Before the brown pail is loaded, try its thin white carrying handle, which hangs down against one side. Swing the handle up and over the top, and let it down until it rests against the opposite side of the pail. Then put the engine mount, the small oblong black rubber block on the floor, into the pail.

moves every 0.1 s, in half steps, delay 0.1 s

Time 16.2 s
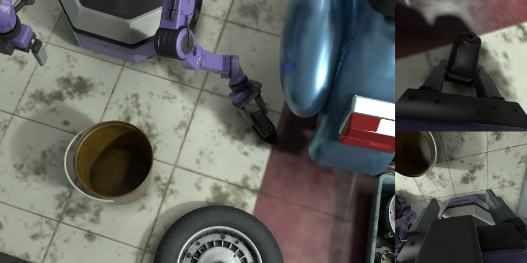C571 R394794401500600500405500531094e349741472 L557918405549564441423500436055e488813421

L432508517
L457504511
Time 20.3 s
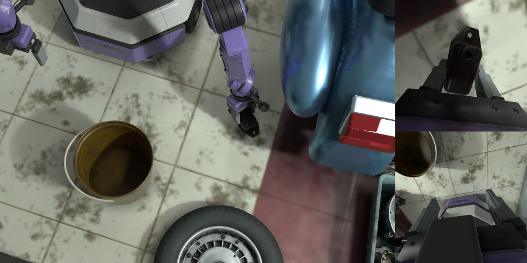C571 R394794401500600500405500531094e349741472 L544899400513598483419500441055e519763417

L422372465504534501500
L421372466504536501500
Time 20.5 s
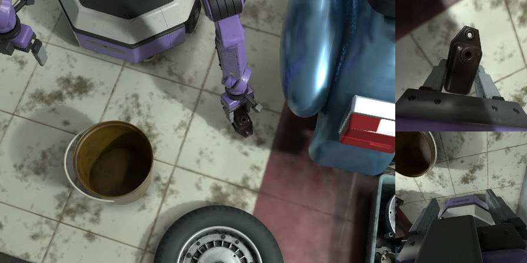C571 R394794401500600500405500531094e349741472 L538889397511598483415501448055e517753420

L415376464504538501500
L413378462504540501500e508412565
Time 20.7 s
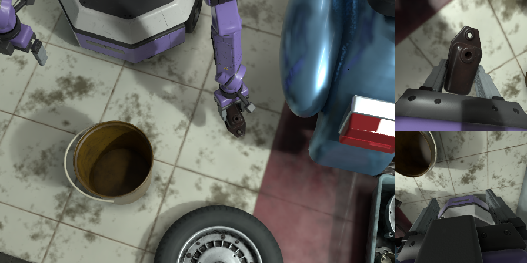C571 R394794401500600500405500531094e349741472 L532879394510598483410501456055e516744424

L405386459503540501500e508426561
L396394456503540501500
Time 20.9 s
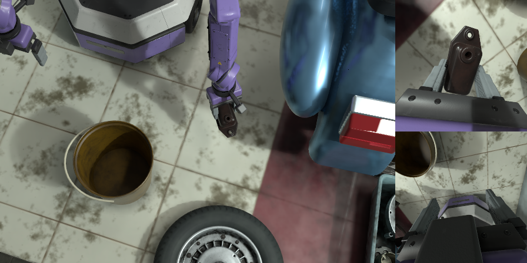C571 R394794401500600500405500531094e349741472 L525869391508598483406502466055e516736429

L384410453503542501500
L377424449503542501500
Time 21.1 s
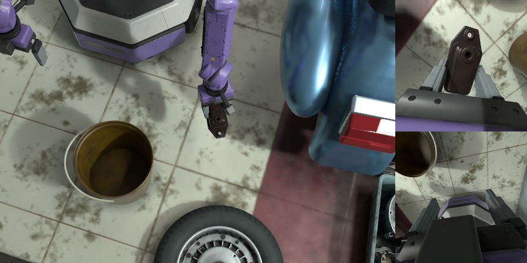C571 R394794401500600500405500531094e349741472 L517860388506598483403502477055e516731434

L367442446501542502500
L363458446501542502500
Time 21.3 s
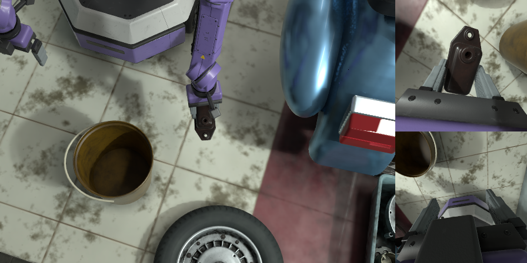C571 R394794401500600500405500531094e349741472 L508854384504599484401502488055e516729436

L358474445501540502500
L358484445499540503500
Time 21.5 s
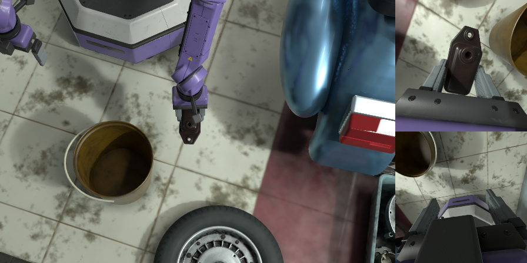C571 R394794401500600500405500531094e349741472 L497850379502599484400502500055e514729435

L356492446499538503500
L356496446499536503500
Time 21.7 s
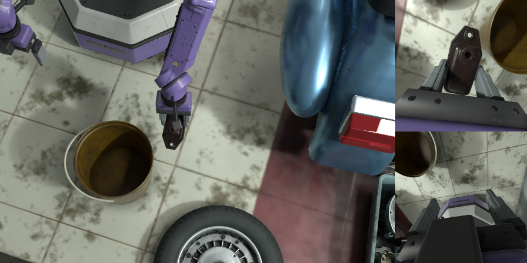C571 R394794401500600500405500531094e349741472 L486849375500599484401502511055e511731432

L356498446499534503500
L356500446499532503500
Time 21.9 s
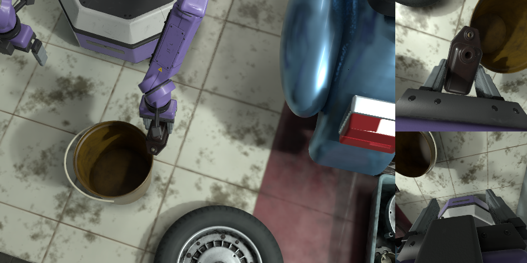C571 R394794401500600500405500531094e349741472 L474849370498599484402501521055e507735429

L361506446497528503500
L370516450497522503500
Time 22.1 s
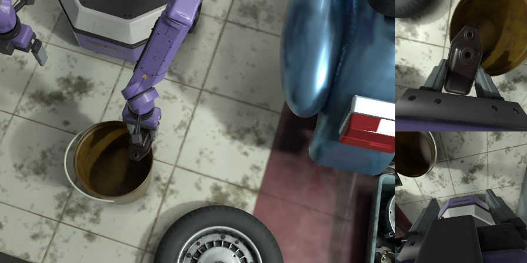C571 R394794401500600500405500531094e349741472 L463849365496599485405501530055e502739425

L400528462497514503500
L432536475
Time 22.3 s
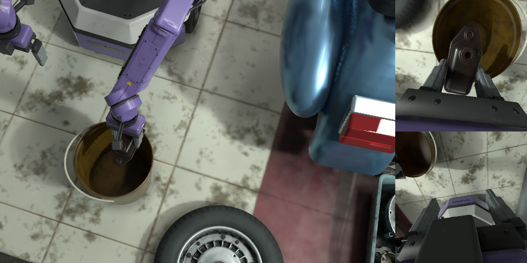C571 R394794401500600500405500531094e349741472 L452850361495599485407501537055e497744422

L464528487
hold
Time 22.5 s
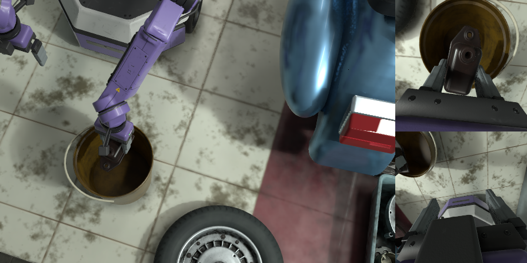C571 R394794401500600500405500531094e349741472 L446853359494599485408500540055e492749420

L495504498
L499500498500500500500
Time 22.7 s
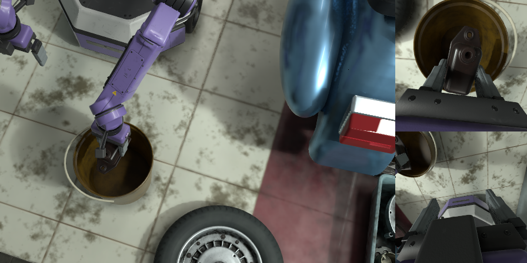C571 R394794401500600500405500531094e349741472 L444855358493598484408500540055e491751419

hold
L500498500
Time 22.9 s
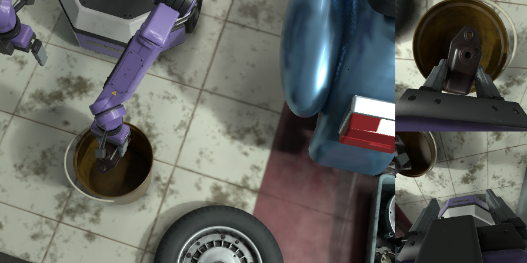C571 R394794401500600500405500531094e349741472 L444855358493598484408500540055e491751419

hold
L500508500
L500528500
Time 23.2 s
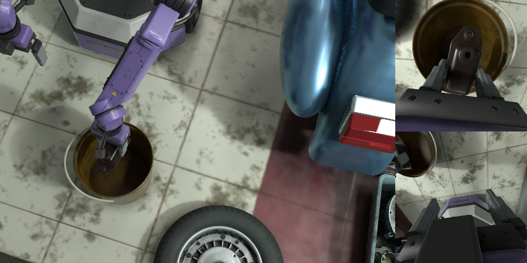C571 R394794401500600500405500531094e349741472 L444855358493599484408500540055e491751419

L500560500
L500594500
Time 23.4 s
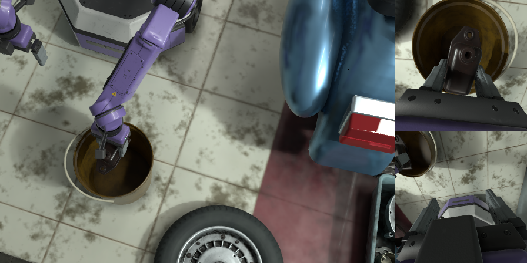C571 R394794401500600500405500531094e349741472 L443856358493599484408500540055e490752418

L501622502
L501638502
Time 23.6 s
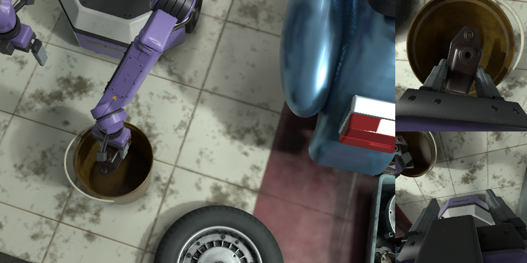C571 R394794401500600500405500531094e349741472 L443863358493599485408500540055e489756417

L501646502
L503648501
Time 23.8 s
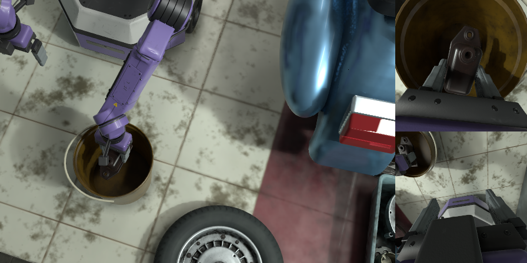C571 R394794401500600500405500531094e349741472 L443874358493599485408500540055e487764415

L501648502
L501646502
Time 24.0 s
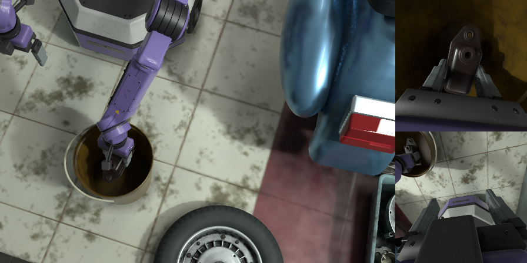C571 R394794401500600500405500531094e349741472 L444886358493599485408500540055e485774414

L500634500
L500614500
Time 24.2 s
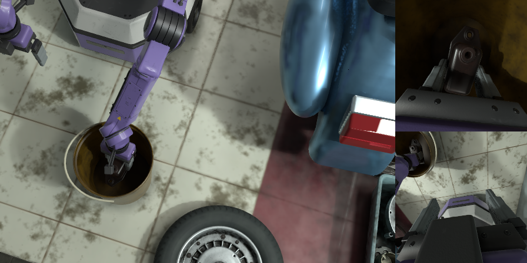C571 R394794401500600500405500531094e349741472 L444898358493599485408500540055e483785415

L500588500
L500564500
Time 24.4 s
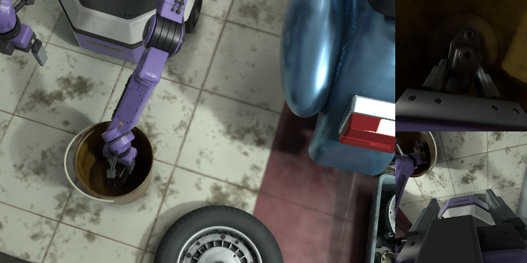C571 R394794401500600500405500531094e349741472 L444908358493599485408500540055e481796417

L500542500
L500524500
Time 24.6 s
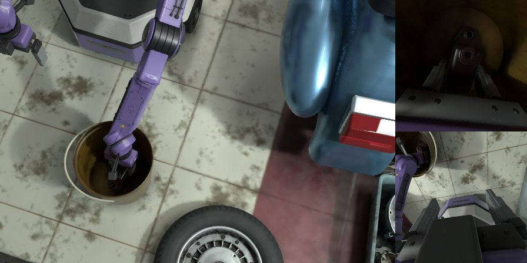C571 R394794401500600500405500531094e349741472 L444914358493599485408500540055e480804419

L500514500498500501523
hold
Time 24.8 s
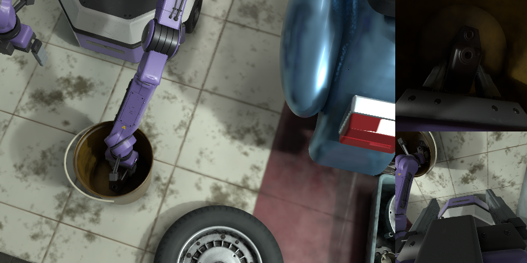C571 R394794401500600500405500531094e349741472 L444917358493598484408500540055e479807421

L501506502
hold
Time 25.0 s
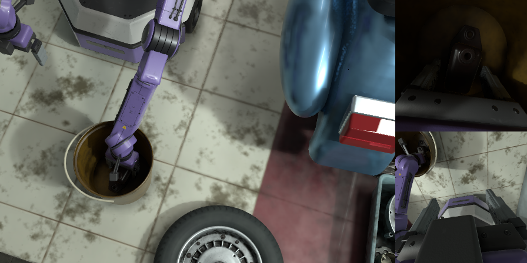C571 R394794401500600500405500531094e349741472 L444918358493598484408500540078e479808422

hold
hold
L500480500
